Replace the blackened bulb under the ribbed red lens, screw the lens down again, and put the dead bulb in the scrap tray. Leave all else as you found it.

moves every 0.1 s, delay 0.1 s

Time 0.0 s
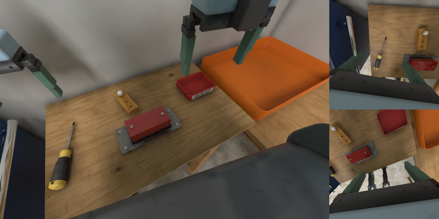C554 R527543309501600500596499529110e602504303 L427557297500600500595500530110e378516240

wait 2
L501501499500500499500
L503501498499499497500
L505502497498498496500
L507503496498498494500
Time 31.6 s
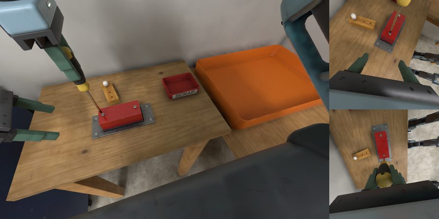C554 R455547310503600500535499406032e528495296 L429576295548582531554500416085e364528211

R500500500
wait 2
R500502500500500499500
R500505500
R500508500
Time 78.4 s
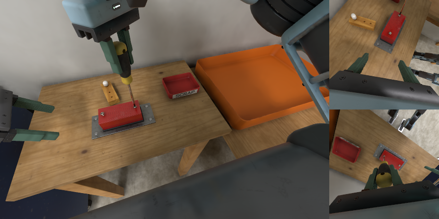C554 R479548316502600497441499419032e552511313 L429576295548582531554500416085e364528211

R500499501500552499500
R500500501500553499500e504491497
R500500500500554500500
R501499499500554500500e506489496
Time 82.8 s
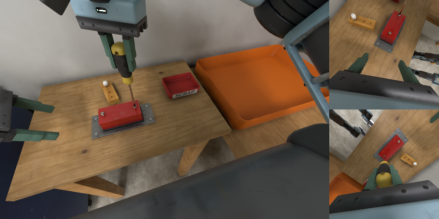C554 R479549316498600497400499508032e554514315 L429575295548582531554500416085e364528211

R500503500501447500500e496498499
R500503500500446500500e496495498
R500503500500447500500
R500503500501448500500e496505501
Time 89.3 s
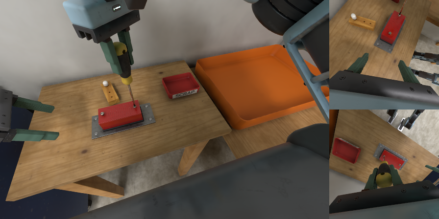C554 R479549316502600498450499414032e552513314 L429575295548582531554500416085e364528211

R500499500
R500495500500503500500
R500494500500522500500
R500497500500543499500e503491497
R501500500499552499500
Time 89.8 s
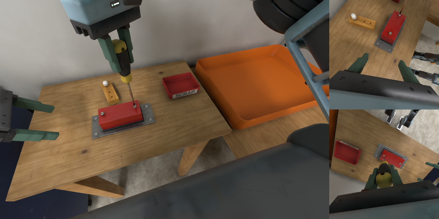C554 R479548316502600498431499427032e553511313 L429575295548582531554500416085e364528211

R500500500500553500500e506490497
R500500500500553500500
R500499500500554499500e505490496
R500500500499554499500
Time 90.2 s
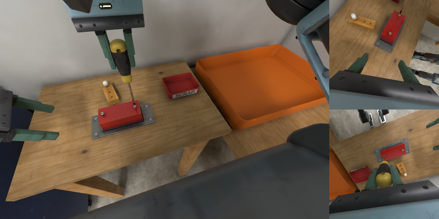C554 R479548316499600497400499499032e555507312 L429576295548582531554500416085e364528211

R500500500500554500500e505488495
R500500500500554500500
R501499500500554499500e504487494
R500500500499553499500
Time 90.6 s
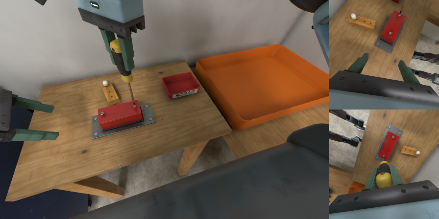C554 R479548316497600499431499573032e556502310 L430575295548582531554500416085e364528211

R500500500500554500500e502485492
R500500499500554500500
R500499499500554500500e500485491
R500500500499554499500
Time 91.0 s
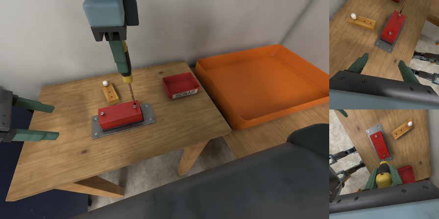C554 R479548316497600501506499600032e557496306 L429575295548582531554500416085e364528211

R500500500499554499500e497485489
R499500500500554500500
R499500499500554500500e495484488
R500500500500553499500
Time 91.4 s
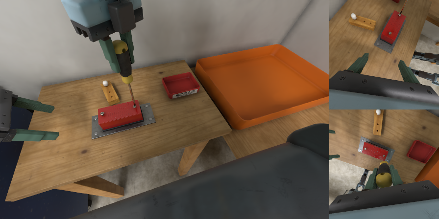C554 R479548316498600503576500565032e555489302 L430575295548582531554500416085e364528211

R500500500500554499500
R500500500500553500500e495494494
R500499500500552500500e497501500
R500500500500551499500e497504503
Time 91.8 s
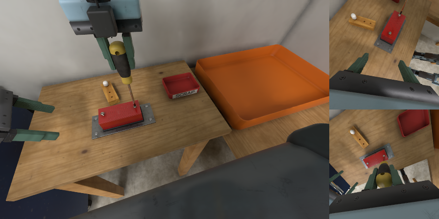C554 R479548317501600503599499490032e553487299 L430576295548582531554500416085e364528211

R500501500500549499500e497503502
R499503500500528500500e500507505
R500507500500499500500e503515512
R501506500500474500500e505524519
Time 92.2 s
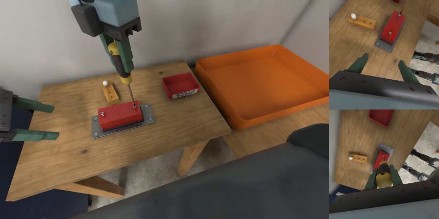C554 R479548317502600503581500441032e553490302 L430575295548582531554500416085e364528211

R501505500499457500500
R501504501499449500500
R501504500499447500500
R501504500500446500500e504514509
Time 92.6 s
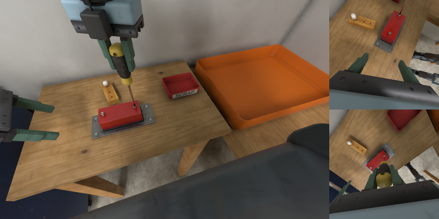C554 R479549316501600504600499501032e555499308 L429576295548582531554500416085e364528211

R501504500500447500500e503512507
R501504501499447500500e503513507
R501504501499447500500e502513507
R501504501500446500500e501509505
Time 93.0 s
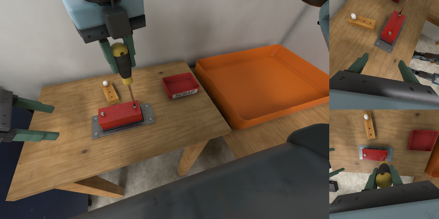C554 R479549317498600503570499571032e556504311 L429576295548582531554500416085e364528211

R501504500500446500500e501508504
R500504500500447500500e499511505
R500504500501447499500e498512505
R500503500500447499500e497513505
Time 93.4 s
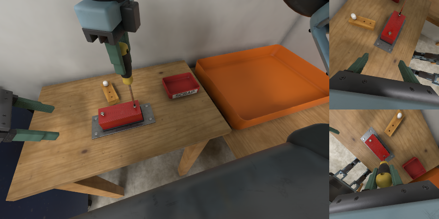C554 R479549317496600501498499600032e556507313 L429576295548582531554500416085e364528211

R501503501500447500500
R501503501500446500500e497511504
R501503501500446500500
R500503500501446500500
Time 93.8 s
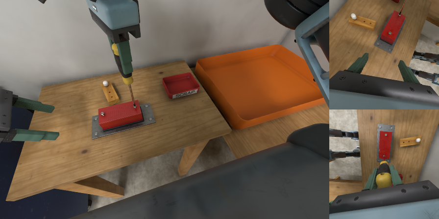C554 R479549317497600498428499569032e555512314 L429576295548582531554500416085e364528211

R500503500501446500500e496508502
R500503500501447500500e497502500
R500503500501447500500e497498499
R500503500500447500500e497501500
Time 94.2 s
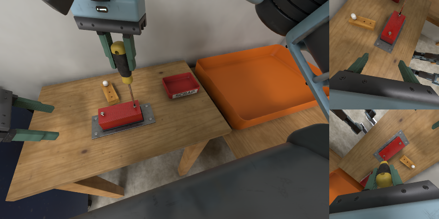C554 R479549316499600497400499498032e554513314 L430575295548582531554500416085e364528211

R500503501500446500500e498495498
R500503500500446500500
R500503500501448500500e497502500
R500503500501465500500
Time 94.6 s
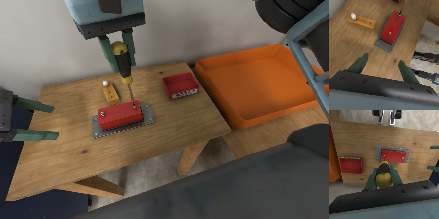C554 R479549316501600498431499427032e552513314 L429575295548582531554500416085e364528211

R500503500500485500500
hold
hold
R500499500
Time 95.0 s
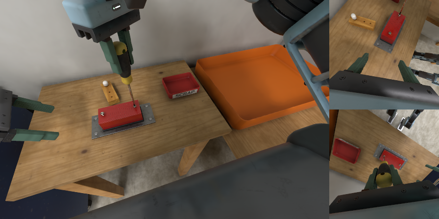C554 R479549316502600498449499414032e552513314 L429575295548582531554500416085e364528211

R500495500500503500500
R500494500500522500500
R500497500499542499500e502491497
R500500501499552499500
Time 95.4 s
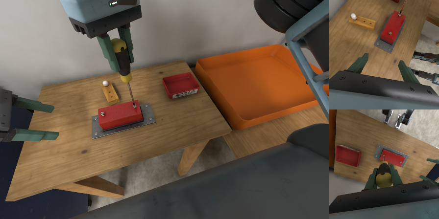C554 R479547316502600497424499435032e553511313 L429575295548582531554500416085e364528211

R500500501500554500500
R500500500500554500500e506490497
R500499500500554499500
R500499499500553499500e505490496
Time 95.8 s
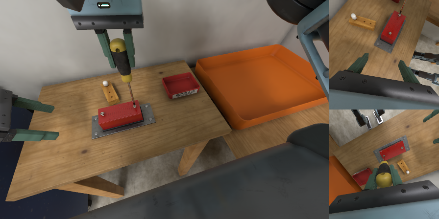C554 R479547317499600497401499511032e555507312 L429576295548582531554500416085e364528211

R500500500500553500500e506488495
R501500500499554500500
R501500500499555500500e502488495
R500500500500554499500
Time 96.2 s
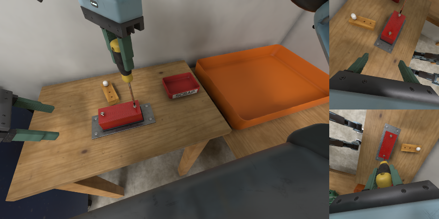C554 R479548317497600499440499580032e557502310 L429575295548582531554500416085e364528211

R500499499500554499500e501485492
R500500499499553500500
R500500500500553500500e500485491
R500501500500554499500
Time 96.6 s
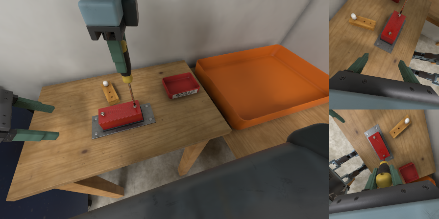C554 R479548316497600501516499599032e557496307 L429576295548582531554500416085e364528211

R499500500500554499500e496485489
R499500500500554500500
R500500499500554500500e496485488
R500500499499554500500
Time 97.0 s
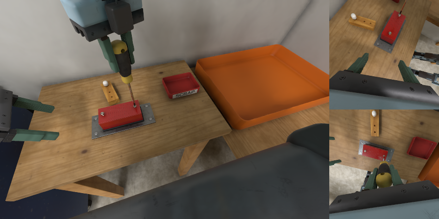C554 R479548316499600503583499556032e555490302 L430575295548582531554500416085e364528211

R500499500500554499500
R499500501500553499500
R500500501500552500500e497500500
R500500500500552500500e499505505
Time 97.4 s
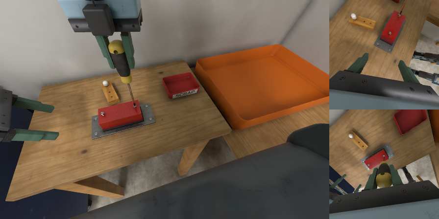C554 R479547317501600503598499479032e553487299 L430575295548582531554500416085e364528211

R500500500500549500500e498504503
R500503500500527500500e499507505
R500507500500499500500e502515512
R501506500500474500500e505524519
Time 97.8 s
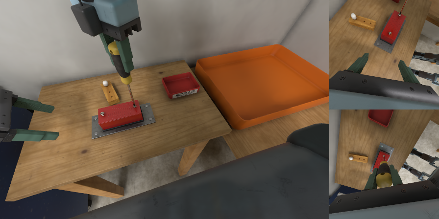C554 R479548317502600503582500443032e553491302 L430575295548582531554500416085e364528211

R501505500500457500500
R501504501499449500500
R501504501499447500500
R501504501500446500500e504513508
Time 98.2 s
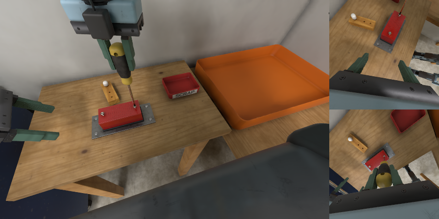C554 R479549317500600503600499510032e555499308 L429576295548582531554500416085e364528211

R501504500500446500500e503512507
R501504500500447500500e502513507
R501504501500447500500e502511506
R501504501500446500500e501509505
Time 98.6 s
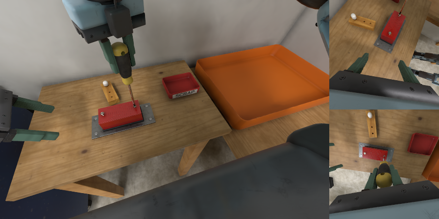C554 R479549317497600503563500578032e557503311 L429575295548582531554500416085e364528211

R500504500500446500500e500510505
R500504500501446499500e499512505
R500504500501447499500e498512505
R501503501500447500500e498512505
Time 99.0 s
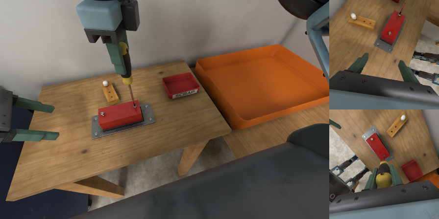C554 R479549316497600501489499599032e556508313 L429576295548582531554500416085e364528211

R501503501500446500500
R500503501500446500500
R500503501501447500500e495509503
R500503501501447500500
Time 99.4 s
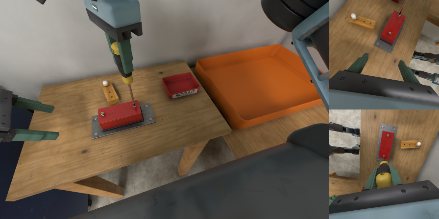C554 R479549317497600498422499562032e555513314 L429575295548582531554500416085e364528211

R500503500501446500500
R500503500501446500500e496501500
R500503501500447500500e499495498
R500503500500446500500e498496498
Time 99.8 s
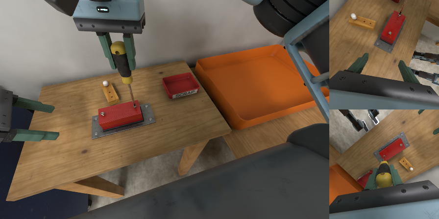C554 R479549317499600497401499488032e554514315 L429576295548582531554500416085e364528211

R500503500501446500500e498496498
R500503499501446500500
R500503500500448500500e496505501
R500503500500464500500
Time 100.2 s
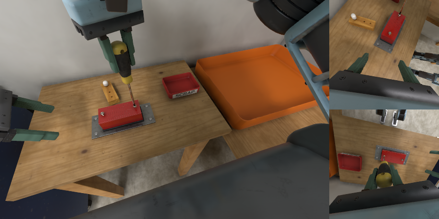C554 R479549316502600498439499421032e552513314 L430575295548582531554500416085e364528211

R500503500500485500500
hold
hold
R500499500
R500495500500503500500
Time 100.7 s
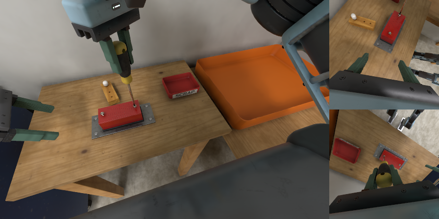C554 R479549316502600498449499414032e552514314 L430575295548582531554500416085e364528211

R500494500500522500500e503484495
R500497500500543500500e504478493
R500499500499552499500
R500500500499553499500e505490496
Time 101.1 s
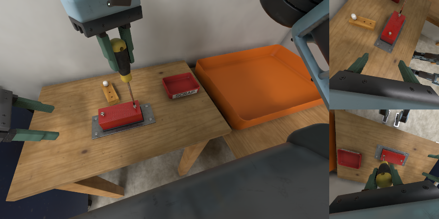C554 R479547316501600498418500443032e553508312 L429576295548582531554500416085e364528211

R500500501500554500500
R500500500500554500500e506488495
R501500500500553499500
R501499500500552499500
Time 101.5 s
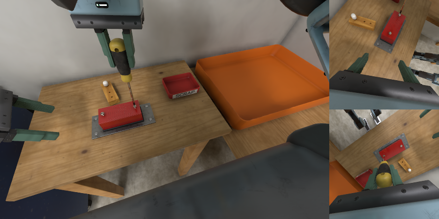C554 R479547317499600497402499521032e555503310 L429575295548582531554500416085e364528211

R500500500500552500500
R500500500499553500500
R500500499499553499500e502488493
R500500499500554499500
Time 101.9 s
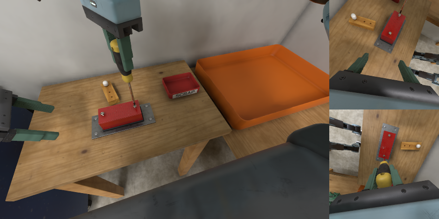C554 R479547317497600499446499584032e557499308 L430575295548582531554500416085e364528211

R500500499500554499500e500485491
R500500500500554500500
R500500500500554500500e498484489
R500500500500554499500
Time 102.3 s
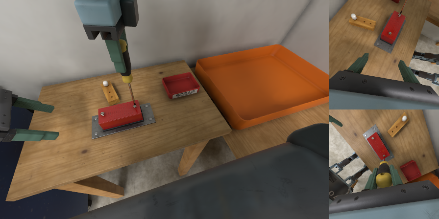C554 R479547317497600502524499597032e556492304 L429575295548582531554500416085e364528211

R499499499500554499500e495485488
R499500500500553500500
R500500500500552500500
R500500500500552500500e496495495
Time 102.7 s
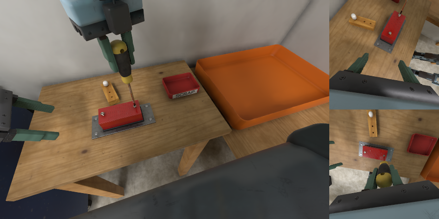C554 R479547317499600503587499549032e554487300 L429576295548582531554500416085e364528211

R500499500500552500500e497500499
R500500500500551499500e497502501
R500500500500551499500e497504503
R499500500500551500500
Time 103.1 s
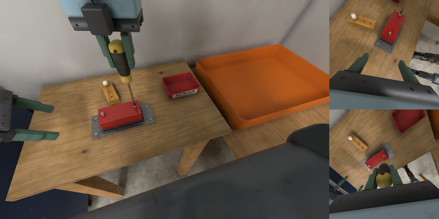C554 R479547316502600503597499474032e553488300 L429575295548582531554500416085e364528211

R500503500500533500500e500505504
R500506500500505500500e503514512
R501507501500478500500e505527521
R501504501499459500500e505531522
